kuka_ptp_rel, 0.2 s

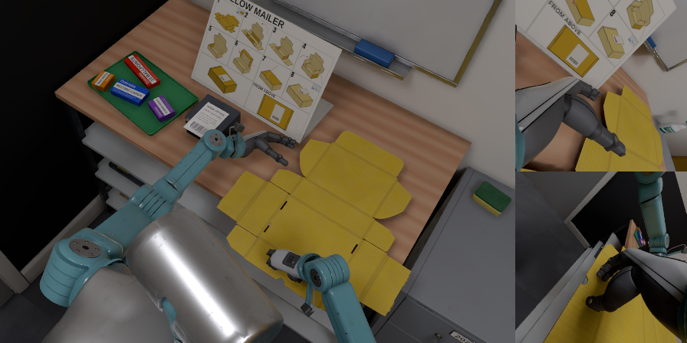R joints 42 20 -52 104 49 -69 -37, 447 2 766, 21 0 -98, 2 100 0, 45, tips 15 17 124, 21 76 125, 4 77 125. L joints 56 14 -14 37 86 -44 26, 727 179 819, 24 -96 -18, -86 -29 41, 96, tips 15 12 123, 21 -106 124, 4 -107 125. Torso joints 242. Base. Camera -50 -183 1991, 48 28 -83, 56 -83 4

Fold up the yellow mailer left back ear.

R: PTP_REL {A1 -0.63, A2 -0.07, A3 -0.37, A4 -1.25, A5 -0.28, A6 1.37, A7 -0.94}
R: GRIP(45.6)
L: PTP_REL {A1 0.97, A2 -1.03, A3 0.93, A4 -3.47, A5 1.02, A6 0.12, A7 -3.35}
